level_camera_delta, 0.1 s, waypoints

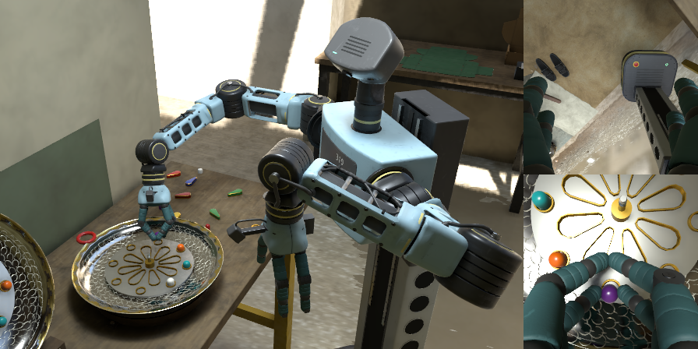R -273 818 1089, 4 90 -43, -100 0 -9, 0, tips 19 -8 131, 19 5 131, -19 14 131, -19 -17 131. L 40 584 655, 0 100 0, -27 0 96, 112, tips 19 66 131, 19 -66 131, -19 -66 131, -19 66 131. Base. Camera 919, 0 50 87, 100 -1 0

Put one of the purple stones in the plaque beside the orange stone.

R500503501499500501500t500503499i500496499m500495498r500504498 L500500500 B500500500
